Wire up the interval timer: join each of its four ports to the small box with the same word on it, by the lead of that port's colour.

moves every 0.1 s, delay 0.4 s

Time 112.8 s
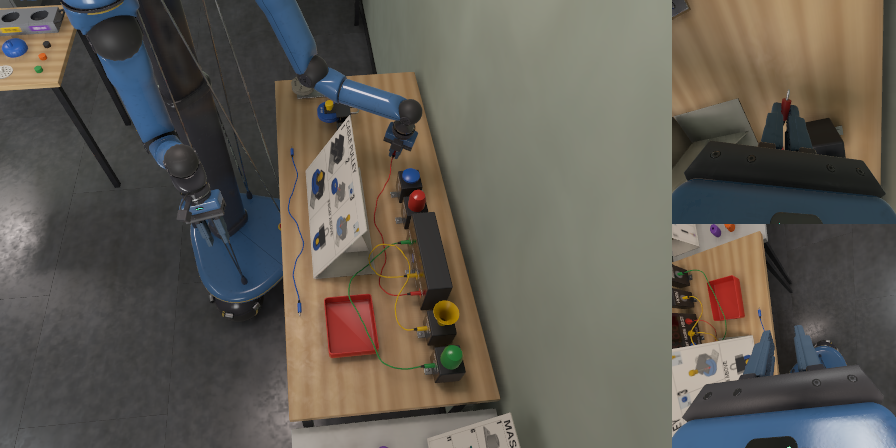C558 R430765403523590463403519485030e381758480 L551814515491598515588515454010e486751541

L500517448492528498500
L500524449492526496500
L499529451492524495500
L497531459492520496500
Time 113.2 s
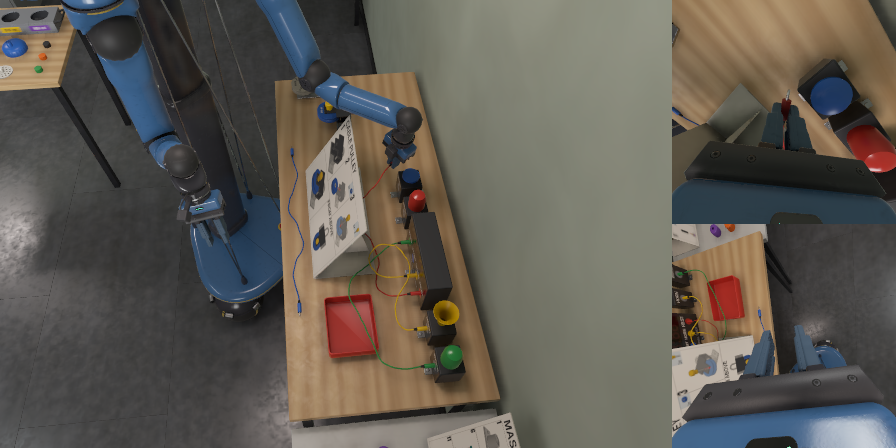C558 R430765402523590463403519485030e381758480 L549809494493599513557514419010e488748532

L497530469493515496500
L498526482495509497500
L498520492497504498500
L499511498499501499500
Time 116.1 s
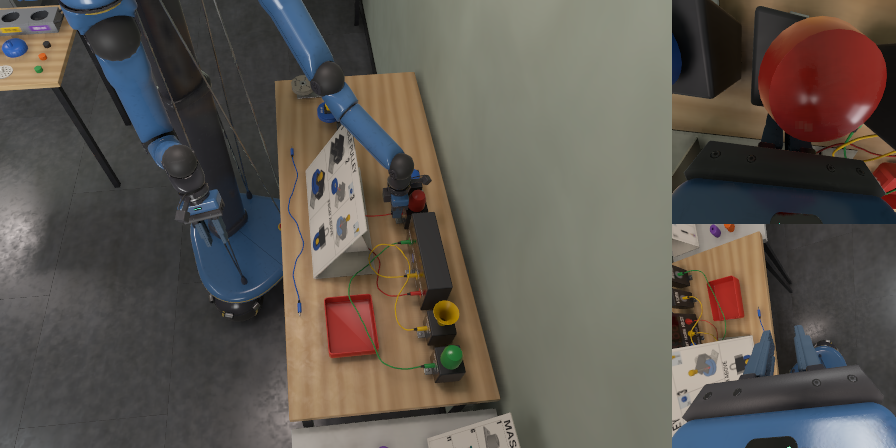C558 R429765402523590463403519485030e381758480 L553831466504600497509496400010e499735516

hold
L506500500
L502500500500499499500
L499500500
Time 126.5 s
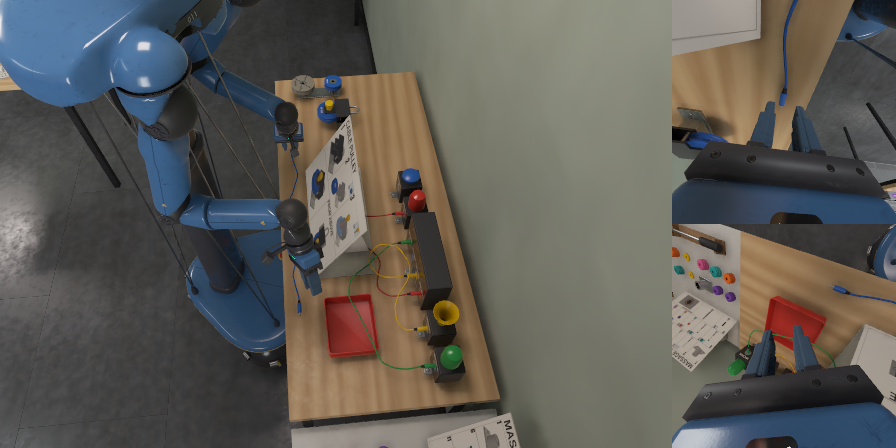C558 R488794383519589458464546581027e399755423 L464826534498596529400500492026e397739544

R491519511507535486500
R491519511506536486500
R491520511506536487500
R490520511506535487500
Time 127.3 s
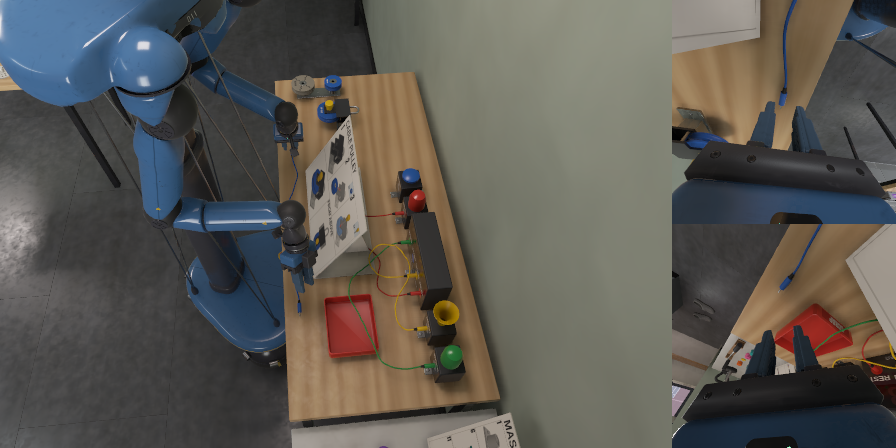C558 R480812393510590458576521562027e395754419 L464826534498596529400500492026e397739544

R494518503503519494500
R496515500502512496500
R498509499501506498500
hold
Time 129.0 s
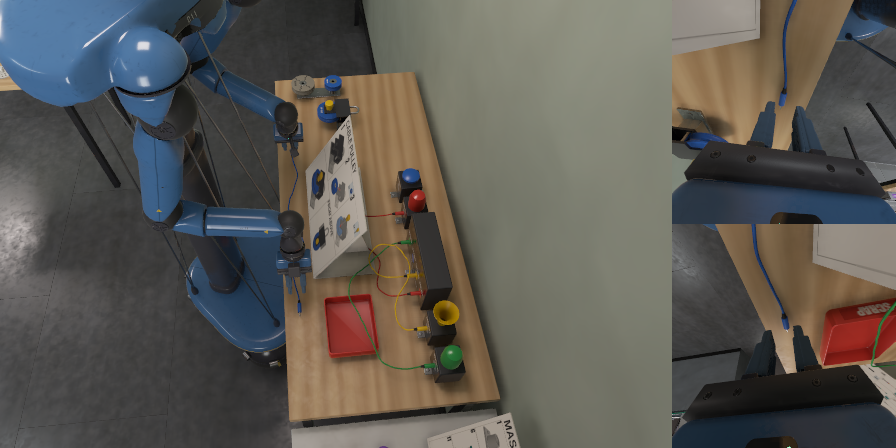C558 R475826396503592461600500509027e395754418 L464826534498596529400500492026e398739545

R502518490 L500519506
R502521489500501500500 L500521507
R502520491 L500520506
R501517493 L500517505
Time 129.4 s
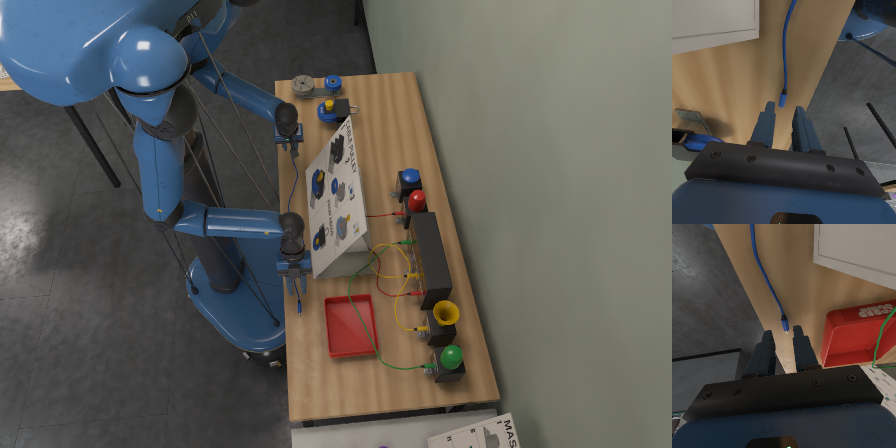C558 R476830394503592461600500508027e396754419 L464830535498596529400500492026e397739542

R501513495 L499513504
R500508496 L499508503
L500504501
L500501500
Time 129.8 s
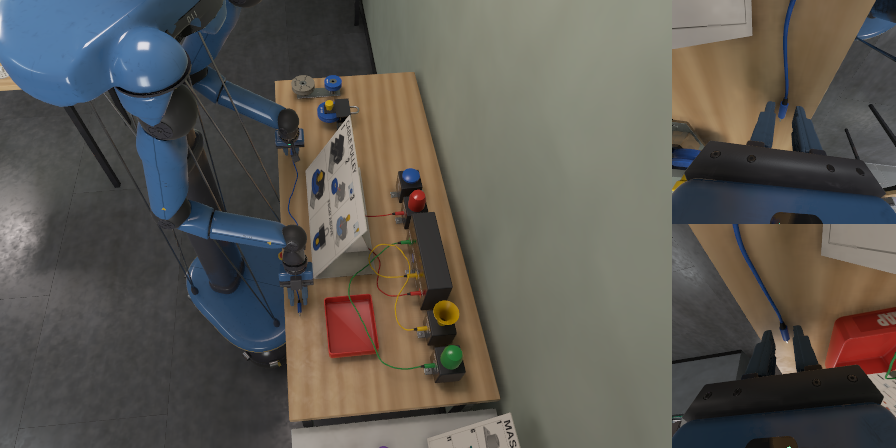C558 R476838391502592461600500507027e400755420 L464838537497596529400500492026e398741533

R500501500
R500501500500500500473 L500501500499500500474
hold
hold
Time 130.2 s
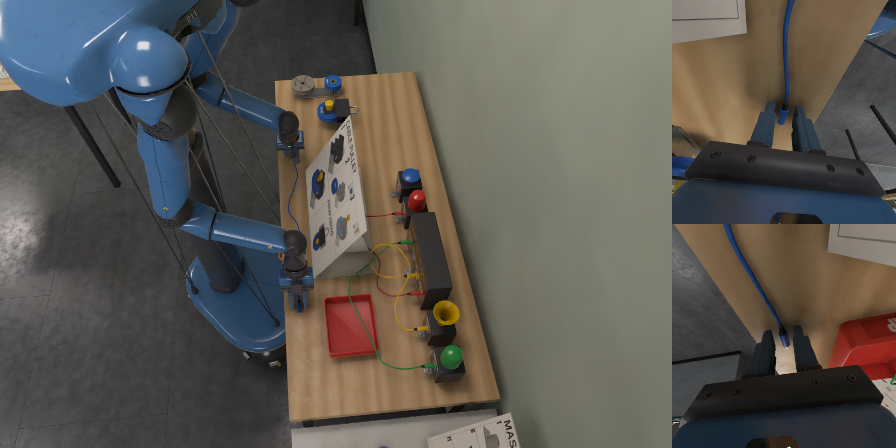C558 R476840390503592461600500507028e401755421 L464840538498596529400500492026e398742531

hold
hold
hold
hold
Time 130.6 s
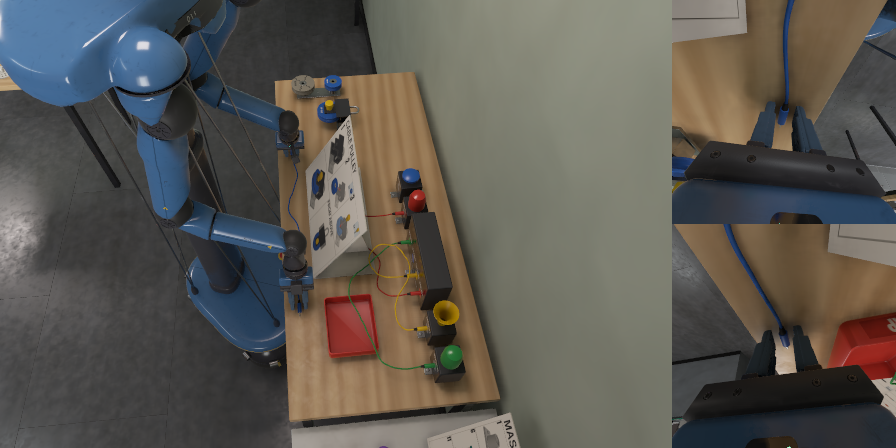C558 R476840390503592461600500507023e401755421 L464840538498596529400500492023e398742529

hold
R497492505 L499490498500499500500
R494483512502498500500 L498478496501498501500
R488474520505495500500 L497467499502499504500
R483468526508492500500 L496459504504500506500
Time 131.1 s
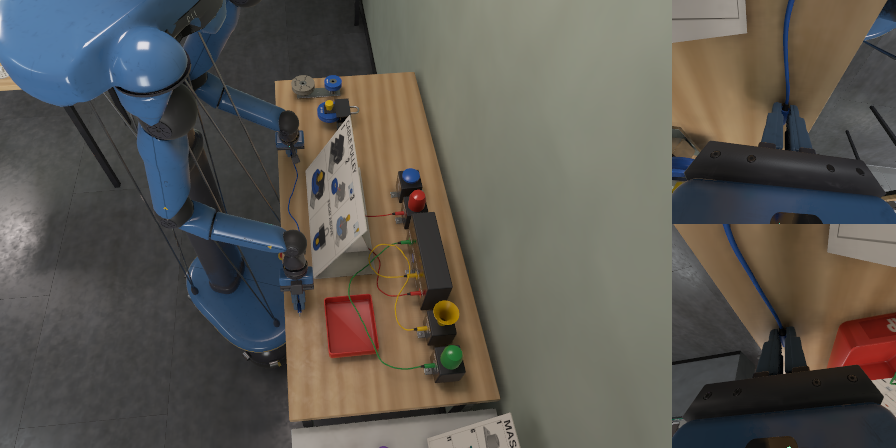C558 R476840390503592461600500507010e401755421 L464840538498596528400500492010e398742529

R488461531511489499500 L500453513509505508500
R498456533513486497500 L508451523514512510500
R511456529512486495500 L518454528517517510500
R523457523510488493500 L525458530519520510500
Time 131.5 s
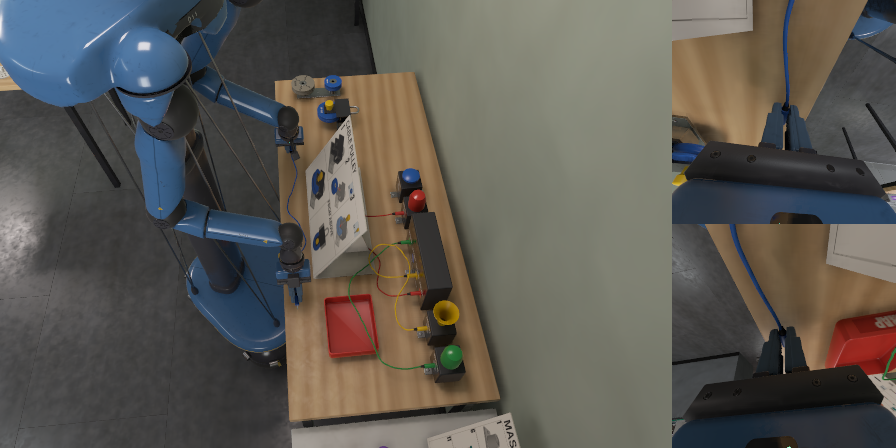C558 R472829398506594468599499514010e391752419 L463827538493595531401496491010e395739535

R531458518508490492500 L531460530521522510500
R534459515507491492500 L534460528521522511500
R535460512505492491500 L535459523522521512500
R535460509504492490500 L535458519522520512500
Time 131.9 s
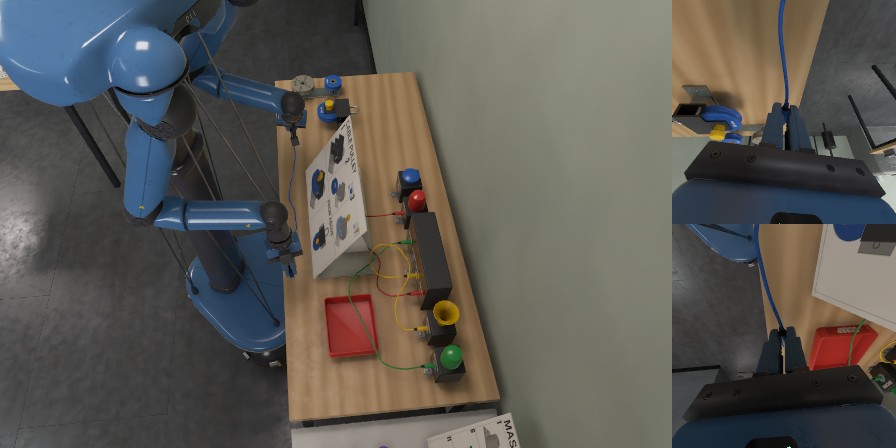C558 R475810411518597486594488532010e385750418 L469806549491583554402482512010e399742536

R535458507503492490500 L536455514522519513500
R535457505502492490500 L536453509523517514500
R535457504501492490500 L535451504523514515500
R535455503501492490500 L535450499523511516500
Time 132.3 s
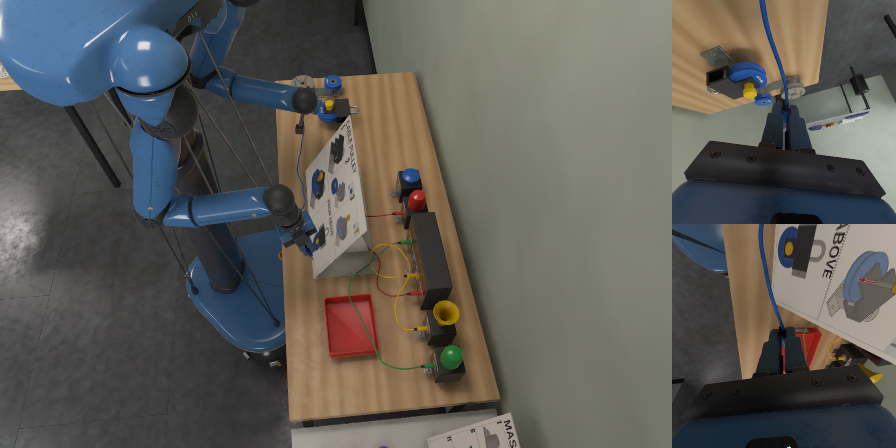C558 R488794416530595496587474542010e393753419 L482791558499564577413462530010e408747536

R535454502500491490500 L534449494522509516500
R535453500499490489500 L533449490520507517500
R536451498497488489500 L533450486516504518500
R536452495495486489500 L535456484511503518500
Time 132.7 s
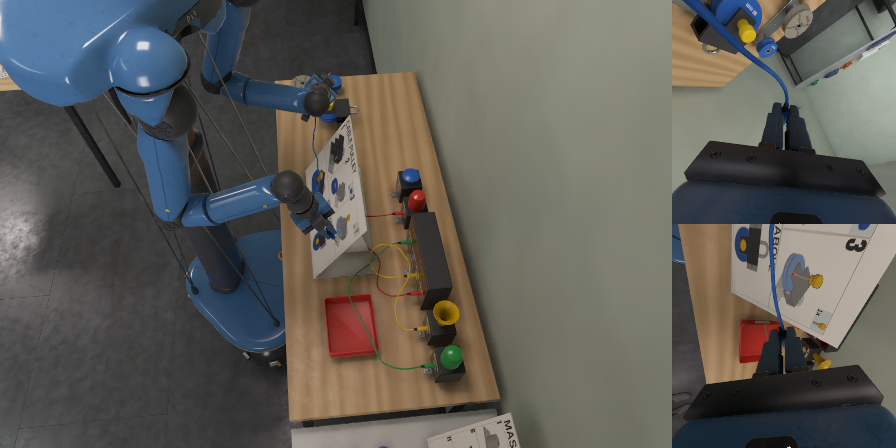C558 R506772418546589504575459552010e408757419 L499768561509533594434431530010e420753534

R537460492494484491500 L542471485499504516500
R536472490493482494500 L548489488486505512500
R530489490494483498500 L548508490476507506500
R522504492495486501500 L546521490470510500500
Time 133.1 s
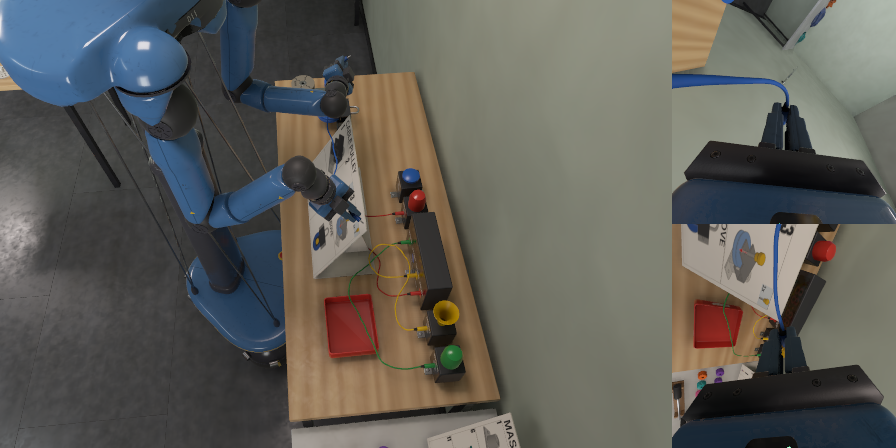C558 R519753417557582509559451564010e429758418 L512749556510514598454413517010e437757529

R516514494497487503500 L543527487468511496500
R512519495498488503500 L539529483467510495500
R510523496499489504500 L536528478466510495500
R510527497500489504500 L534527473465511495500
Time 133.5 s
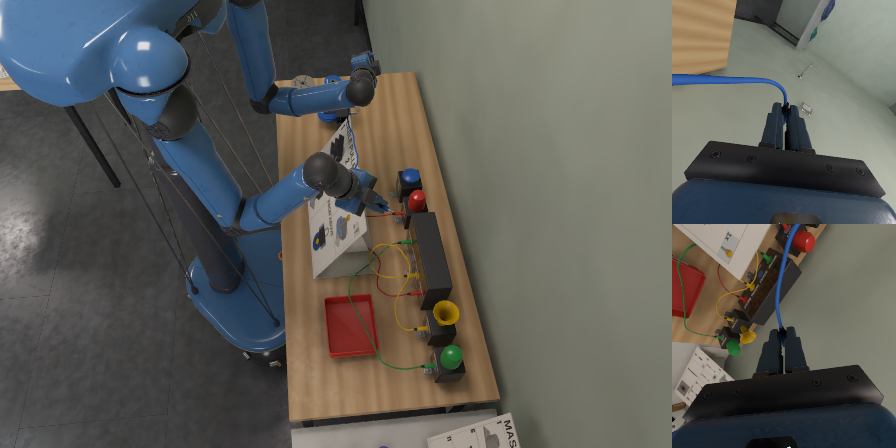C558 R535745412558579518536456582010e445755414 L535748549517544588470417548010e457758521

R509531498501489504500 L531525468465511495500
R508534498502490504500 L528523464465511496500
R507535499503490504500 L522521462465510497500
R505537502503490504500 L516520460465510498500
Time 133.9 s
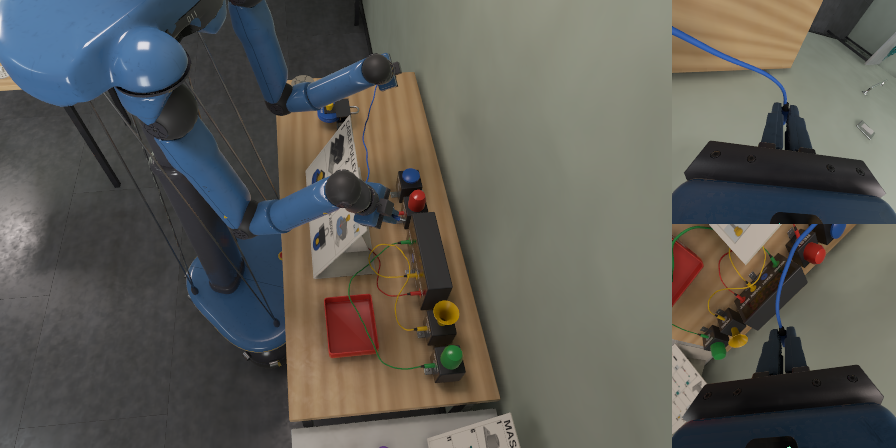C558 R539754411550583525524459588010e449754412 L549759542530575558475448581010e466757520

R504540504504491503500 L510521460464511500500
R504542505505491502500 L505523462464512501500
R504543506507492501500 L499528465465511502500
R505543508507493500500 L494534468466509502500
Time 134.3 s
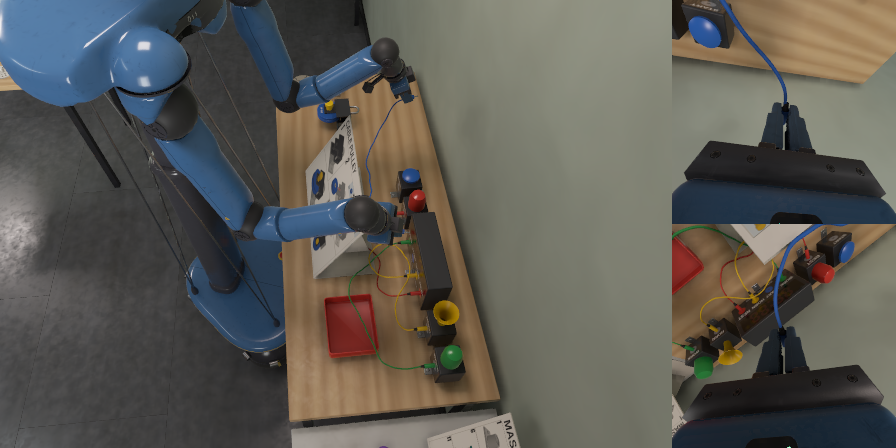C558 R543769410540584536512456589010e450753410 L561769526539592508488496599010e469756523

R504542510507494499500 L490541473468505502500
R503541510507495499500 L486547477471502502500
R502539510506497498500 L483551481475499501500
R502536510505498498500 L480553485480496501500
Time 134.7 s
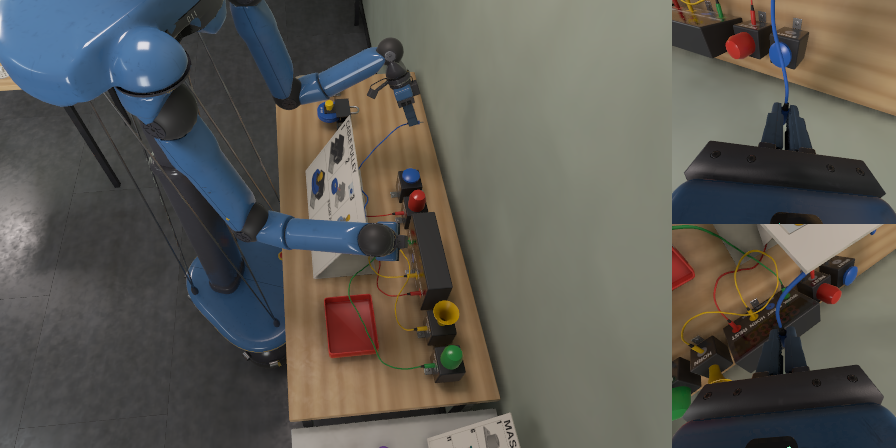C558 R545788413532581548502448586010e452753409 L562780510534583455504546589010e467756526

R500533510504499498500 L478554487485494501500
R500532509504500499500 L476554487489494502500
R498530509503500499500 L478548488493494503500
R497527508502501499500 L481541488496495503500
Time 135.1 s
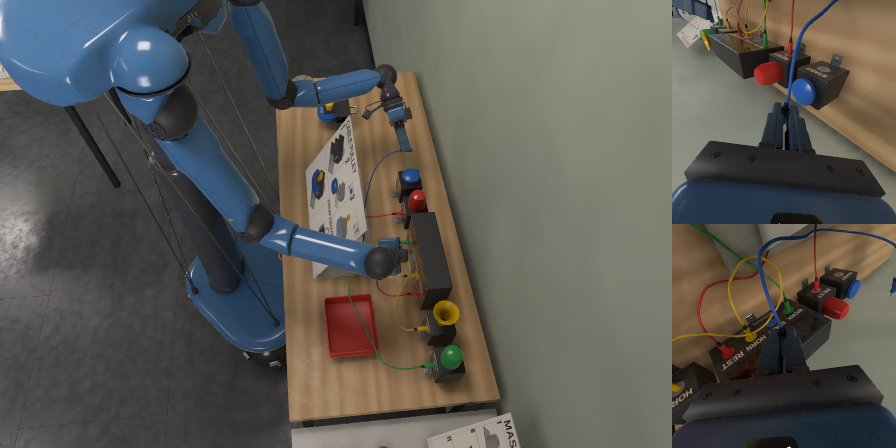C558 R547807417530575558495440580010e454752408 L557801501531559425505578563010e461757526

R497523506 L488532488499497502500
R498519505 L487536488502499507500
R500511504 L500515494
L501504499501500503500
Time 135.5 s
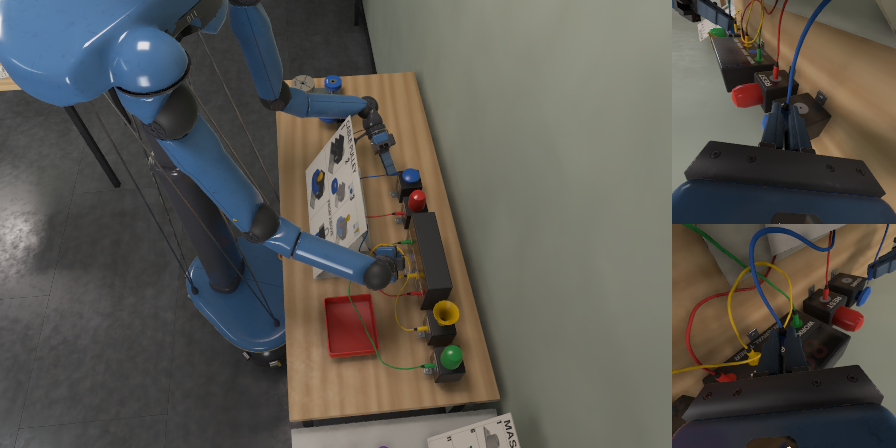C558 R547820422531571563493436576010e457751408 L549821495538546419500587549011e458758525

hold
L498498500
R498499499
hold
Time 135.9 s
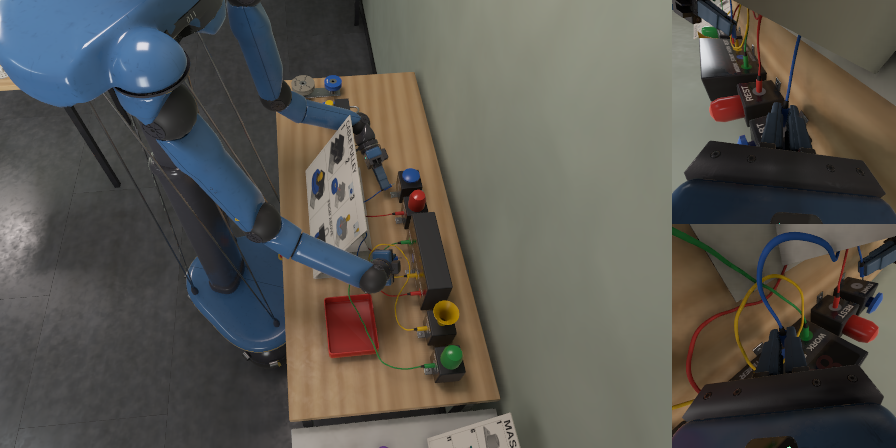C558 R546827423532571563494436576010e458750408 L546831491537547420496587549010e459758525

R500500499
L500500500
hold
hold
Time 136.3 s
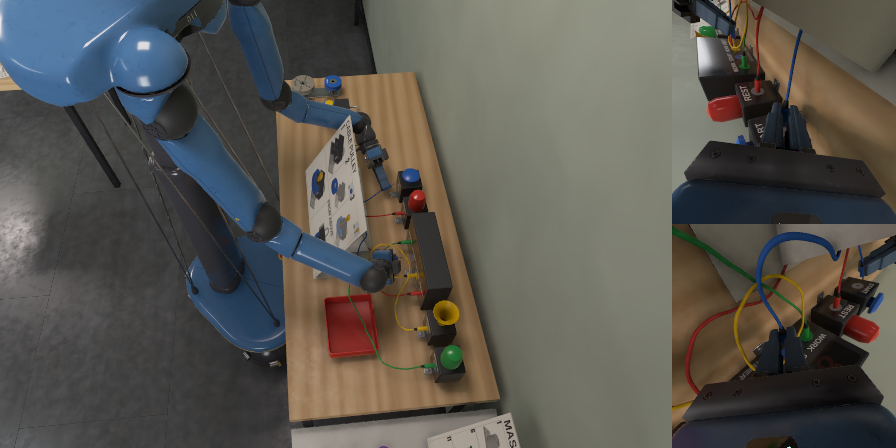C558 R545827423532571563494436576010e458750408 L545830491537548420495587550010e459758525

R499499500
hold
R500501500499500500500 L500499500500502501500
R501504501497499500500 L500500500501505503500
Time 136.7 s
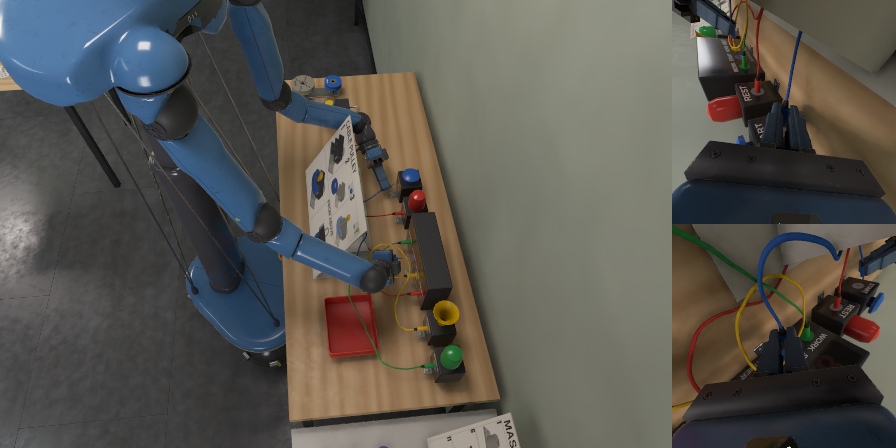C558 R546827423532571563494436576010e458750408 L545830491537548420495587550010e458758525

R502506502496499500500 L500500500501509506500
R504506501494500499500 L500500500502512508500
R507505501493500499500 L500500500502514509500
R509503501493500499500 L500499500502515509500
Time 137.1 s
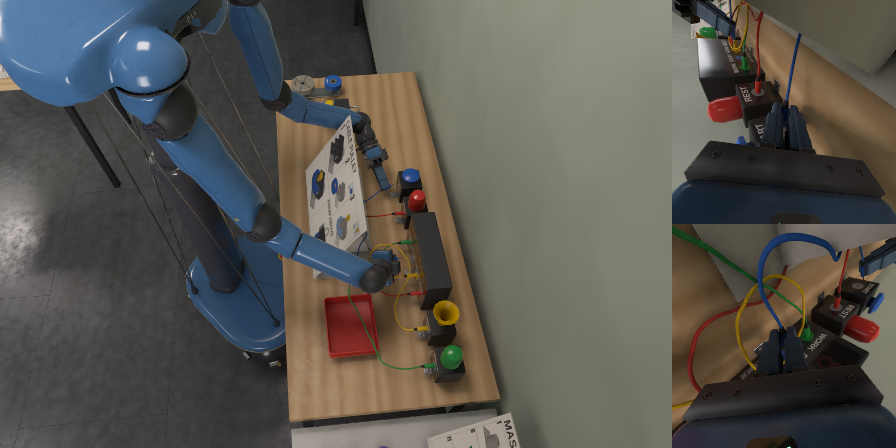C558 R545828423532572562493437577010e458750408 L545830491535548420495586550010e460757525

R510500501494500499500 L501499500502513508500
R510498501495500500500 L501499500502509506500
R507498500496500500500 L500499501501505504500
R503499500
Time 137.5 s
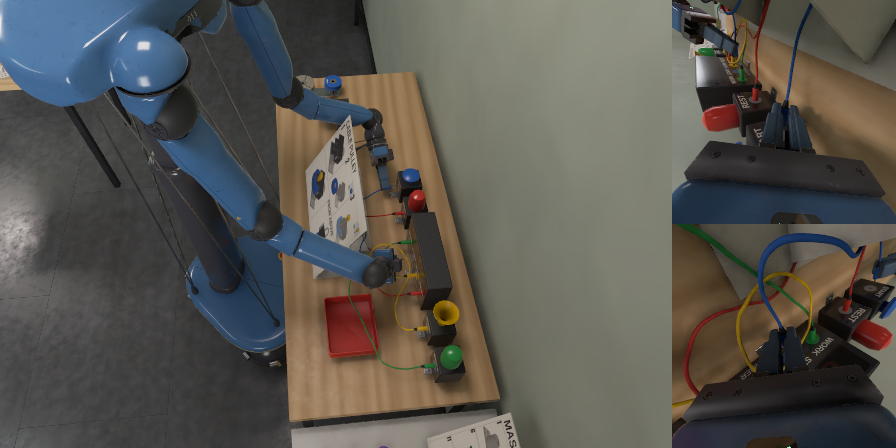C558 R548830424532577555492444582010e460750409 L545830491513553416495585553010e473755528

L499499500500501500500
hold
hold
hold
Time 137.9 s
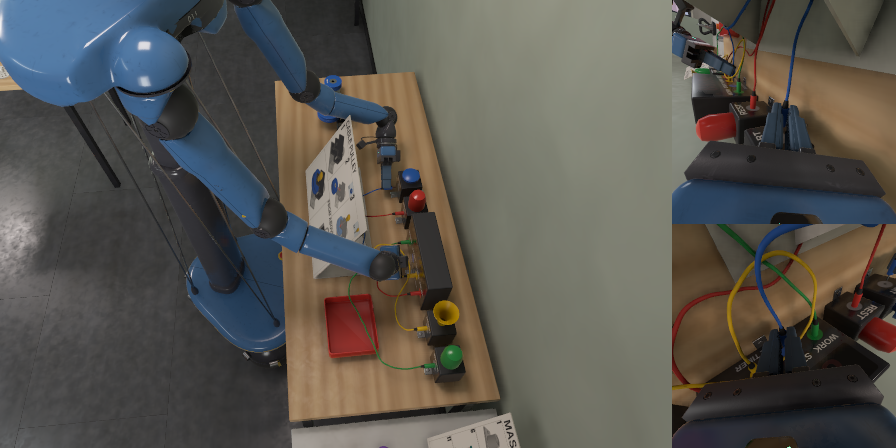C558 R552830424532581550492450586010e462749410 L545830491499556417494583556010e481752529

hold
hold
L500500500
R499500501
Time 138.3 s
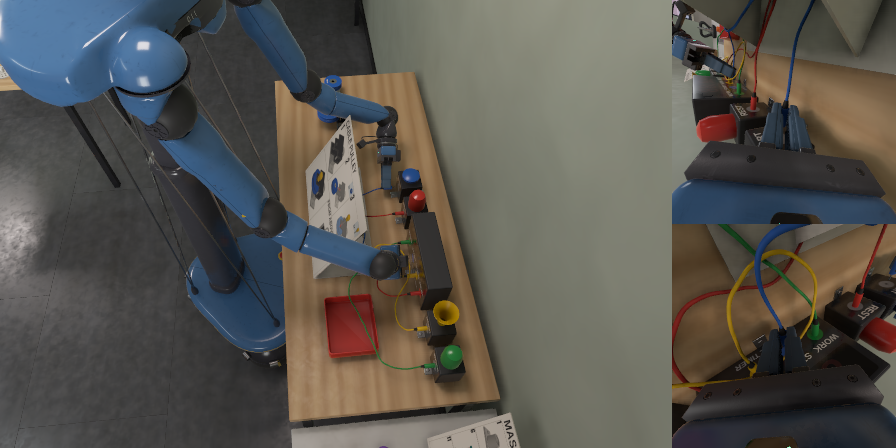C558 R552830424532580550492450586010e462749410 L545830491499556417495583556010e481752529

hold
hold
hold
R503499500 L503500501
R505499501500501499500 L505500502
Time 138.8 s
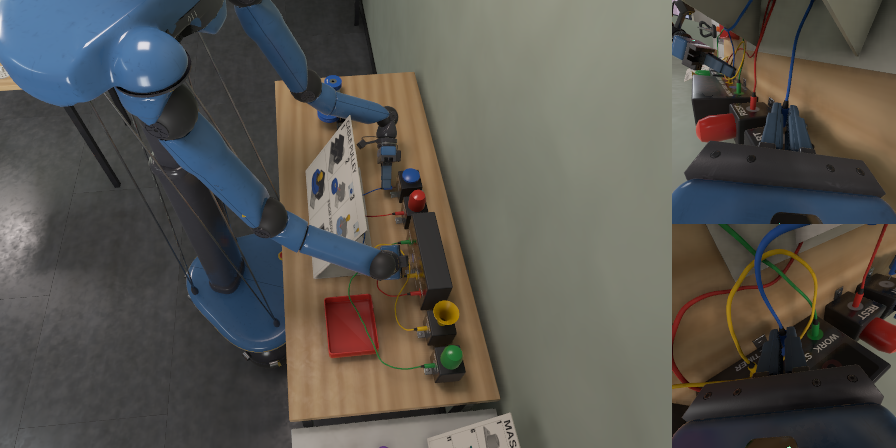C558 R551830424532581550492450586010e462749410 L545830491499556417495583556010e481752529

R506499501 L506499502
R506499501 L506499501
R507499500 L506500500
R506500500 L507500501
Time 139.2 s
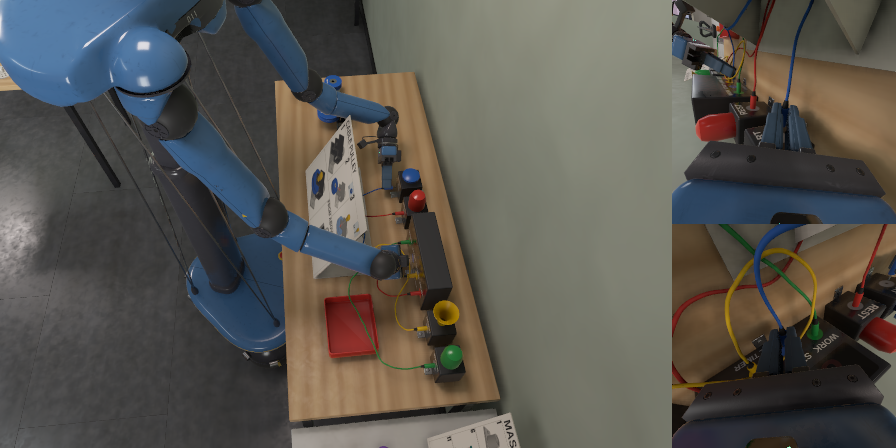C558 R553830424533580550492450586010e462749410 L546830492499556417495583556010e483752529

hold
R503499500
hold
hold
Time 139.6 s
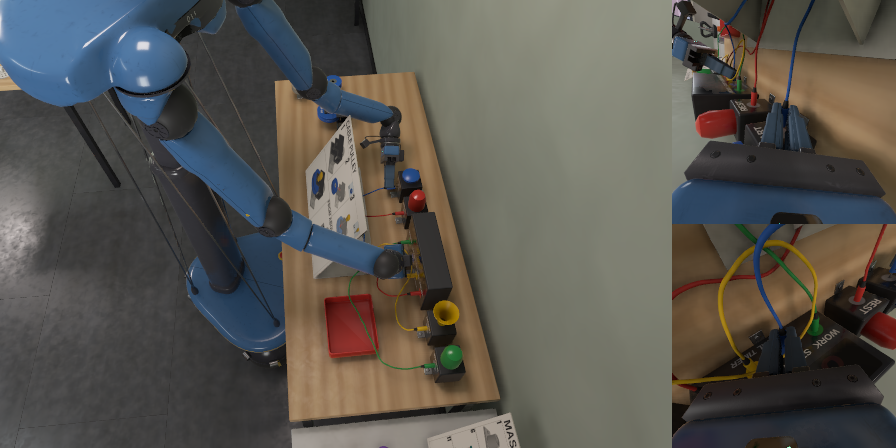C558 R555830424533580550492450586010e466747410 L548830492498555417495583555010e487750529

R505499500 L506500502
R507499500 L508500502
R509499501 L509500502501499499500
R510499501500501498500 L510500502
R509499501 L511500502
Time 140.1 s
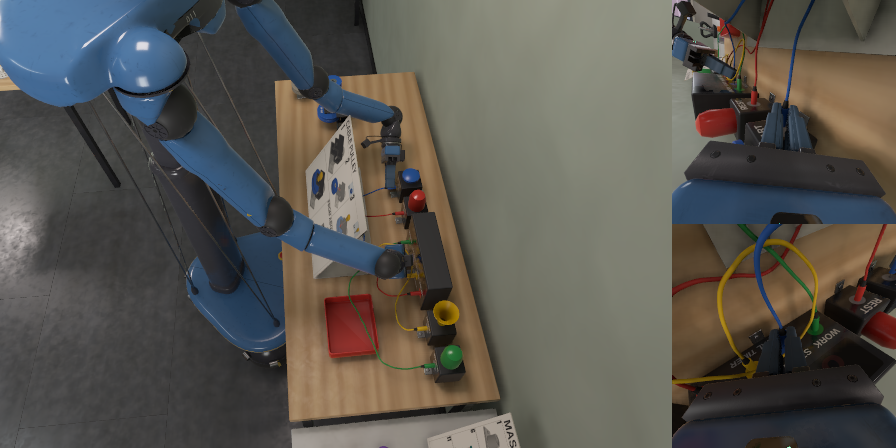C558 R555830424532580550492450586010e467747410 L549830492498555417495583555010e488749530

R511499501500500498500 L513500502500498498500
R512499501 L514500502
R512499501 L514500502
hold
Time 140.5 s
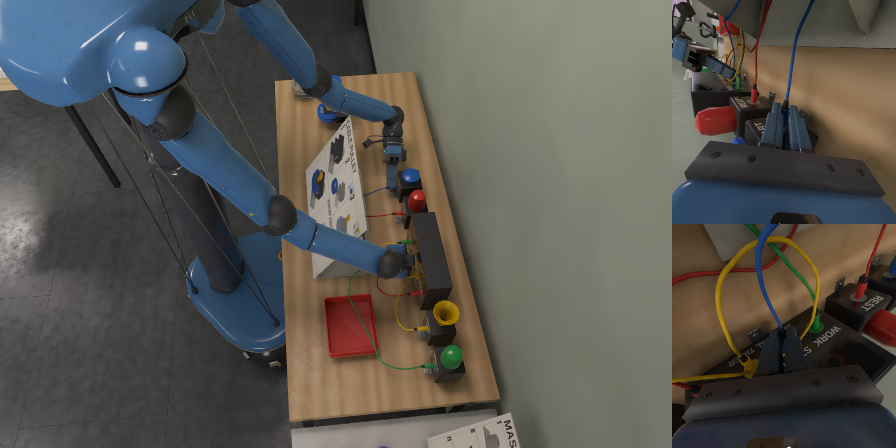C558 R556830424533580550492450586010e469745409 L550830492497556417495583556010e490748530

R509499501500501498500 L511499502500499499500
hold
hold
R505499500500501499500 L507499502
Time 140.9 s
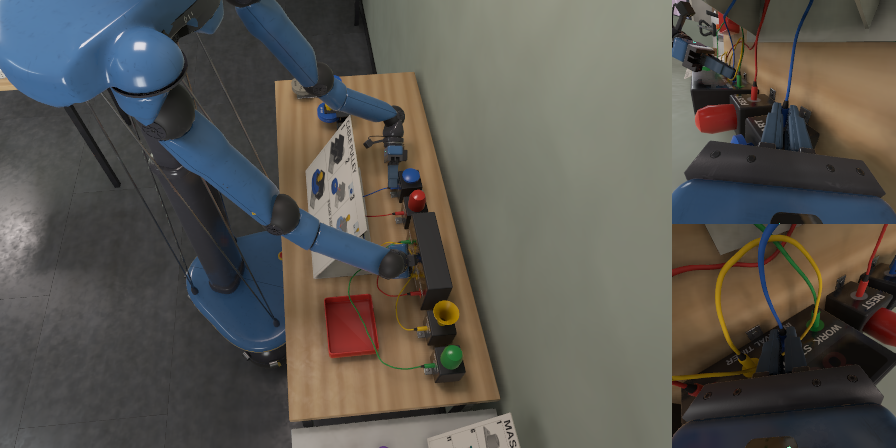C558 R558830425533580550492450586010e471744409 L551830492499556417496583556010e491748530

R501499500 L502499501500499500500
R499499500500501500500 L499500501500499501500
R497499500 L497500501
hold
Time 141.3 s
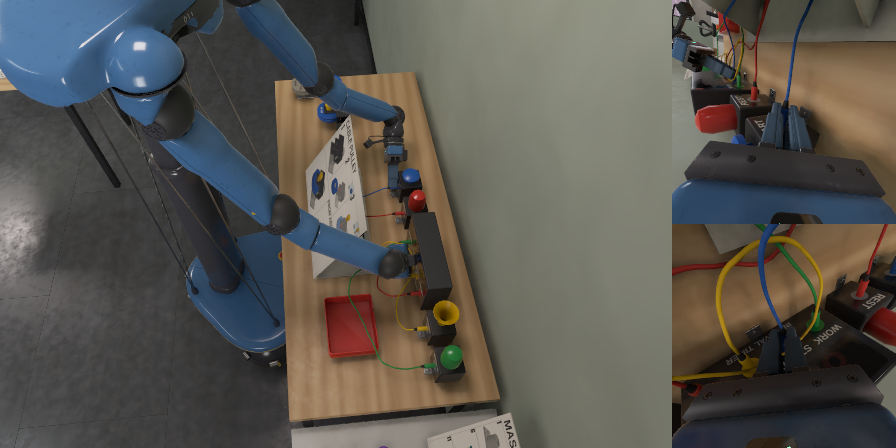C558 R558830425533580550492450586010e470744409 L551830492499556417496583556010e491748530

hold
L499499500500500500500 B500500500
hold
hold
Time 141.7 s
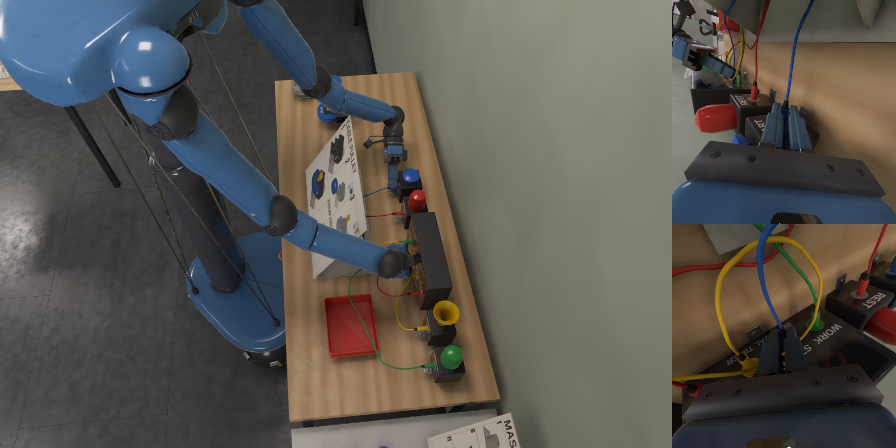C558 R558830425534580549493450586010e468746410 L551830492499555417495583555010e488749530

R498499500
R497499500500499501516 L499499500500500500516
hold
hold
hold
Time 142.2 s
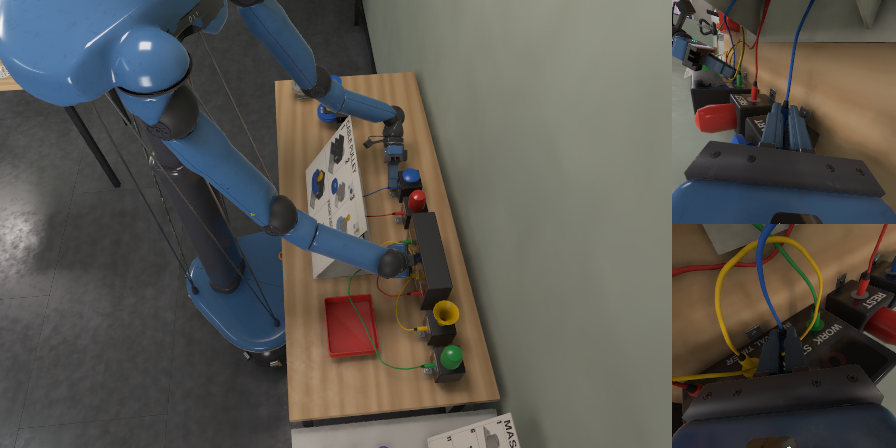C558 R558830425534580549493450586010e468746410 L551830492499556417495583556010e488749530

hold
R500500500
L500500501
R499494497 L499495505500500501500
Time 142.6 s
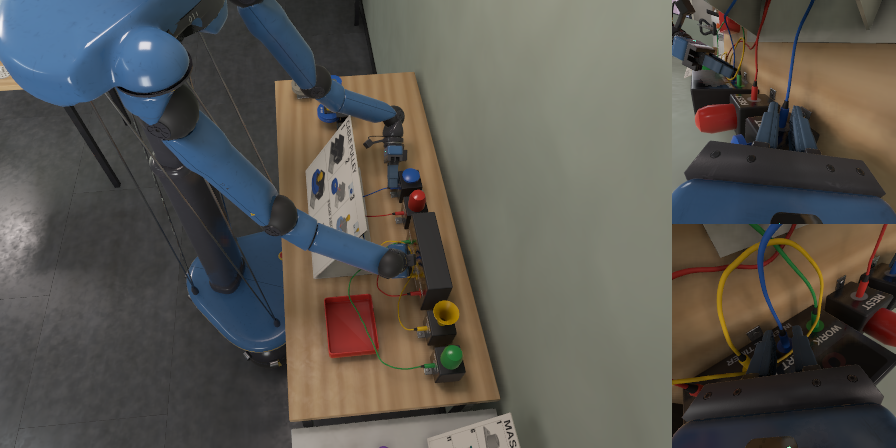C558 R557829425533581549492450586026e468746410 L551830492499556417495583556026e488749530

R495485493501500500500 L498487510499501502500
R492475490501499500500 L496475511499503503500
R490467490501498501500 L493464509498505504500
R489458491501499502500 L489456505498505505500
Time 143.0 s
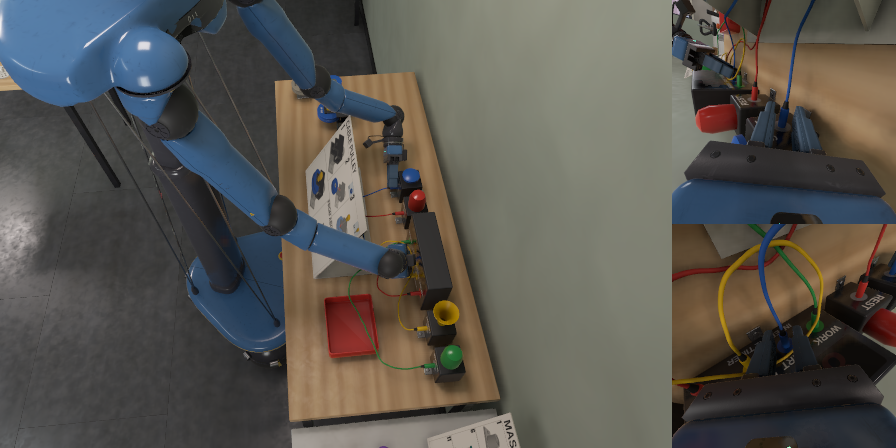C558 R557829424533581550492450586026e467746410 L550829493498556417495583556026e487750530

R488452491501500502540 L486450503499505506540
R489448491501501501540 L483447502501503504540
R489448491500502500540 L482448503502500501540
R490451491499504500537 L483452505501496498540
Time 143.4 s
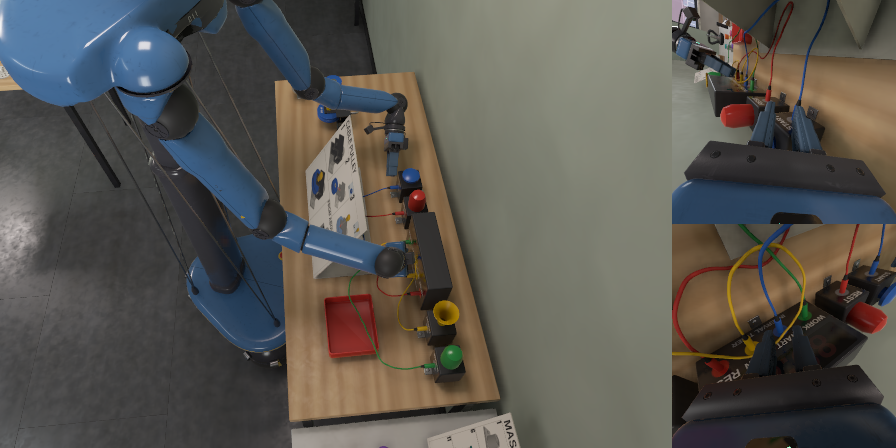C558 R552812419531580551492449586026e459750409 L547812497489554416493584554026e481752530

R491456492499505499500 L485456506500493496540
R493464493500505499500 L488464506500492495528
R495472494500505499500 L492473504499492494500
R498484497500503499500 L497484502499495496500
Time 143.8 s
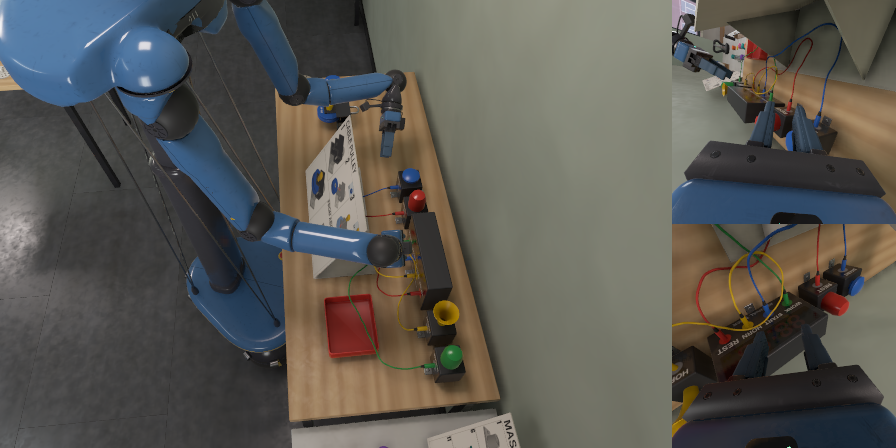C558 R548792416533581549496449586062e453753410 L541792499491556418491582557042e469756528

R500495499 L500494501499498499500
R501499500
hold
hold
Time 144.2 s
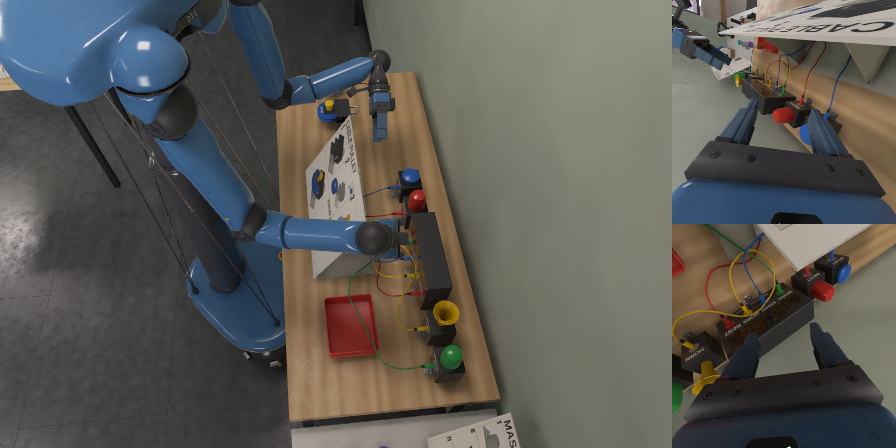C558 R545780413538580546501450587070e450754410 L537780501504556417492582556070e459758526

hold
hold
hold
hold
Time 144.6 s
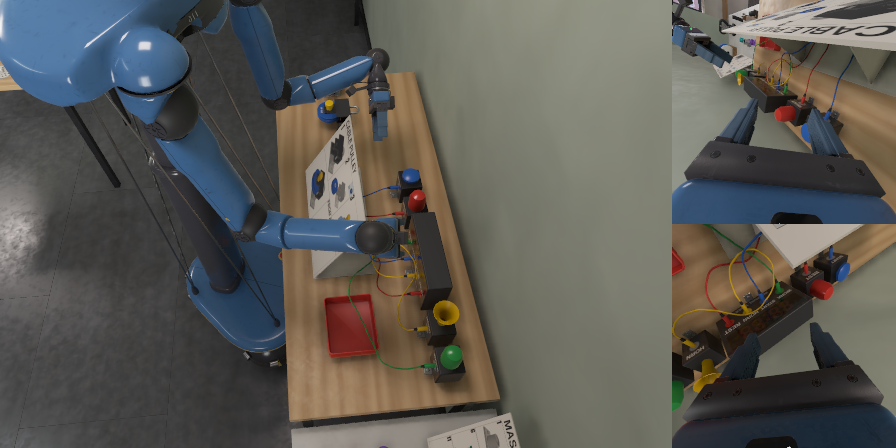C558 R546780413537580546501450587070e450754410 L537780501504556417491583555070e459758526

hold
hold
hold
hold
hold
